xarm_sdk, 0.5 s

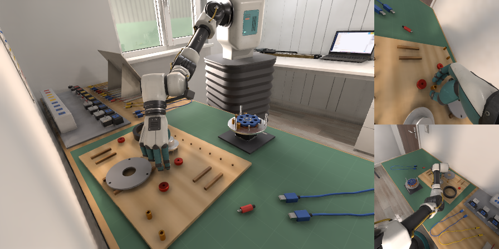R 537 -603 29, -1 0 -100, 94 -34 -1, 23, tips 15 28 124, 23 66 125, 6 66 125, -10 40 66, -21 39 59. Base. Camera 983 -661 387, -84 26 -48, 34 94 -9
arm.set_servo_cartesian([537.2, -603.2, 29.3, -179.7, 0.0, 70.3])
arm.set_gripper_position(206)
arm.move_thumb(14.9, 27.9, 124.2)
arm.move_index(23.5, 65.9, 125.4)
arm.move_middle(6.1, 66.3, 125.0)
arm.move_ring(-9.7, 40.3, 66.0)
arm.move_little(-21.1, 39.2, 59.4)
base.move(0.0, 0.0, 0.0)

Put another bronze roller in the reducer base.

arm.set_servo_cartesian([537.2, -603.2, 30.2, -179.7, 0.1, 70.3])
arm.set_gripper_position(96)
arm.move_thumb(15.0, 34.5, 124.3)
arm.move_index(23.5, 57.5, 125.5)
arm.move_middle(6.1, 59.5, 125.0)
arm.move_ring(-9.8, 40.4, 65.8)
arm.move_little(-20.8, 39.1, 59.3)
base.move(-0.1, -0.1, 0.0)
